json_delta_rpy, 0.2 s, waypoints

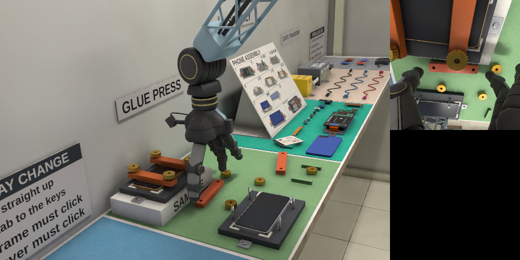R 718 132 893, -1 0 -100, 41 -91 0, 140, tips 0 -83 176, 30 124 157, 0 81 178, -30 122 159. Base. Camera 33 704 1334, 74 -58 -34, -64 -77 -7

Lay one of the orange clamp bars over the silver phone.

{"arm": {"position": {"x": 2.0, "y": 1.3, "z": -18.2}, "grip": 0.95, "thumb": {"thumb_x": 0.0, "thumb_y": -1.3, "thumb_z": 0.0}, "index": {"index_x": 0.0, "index_y": -0.4, "index_z": 0.4}, "middle": {"middle_x": 0.0, "middle_y": 2.4, "middle_z": 0.0}, "ring": {"ring_x": 0.0, "ring_y": 2.9, "ring_z": -2.8}}, "base": {"forward": -0.1, "left": 0.0, "turn_left": 0.0}}
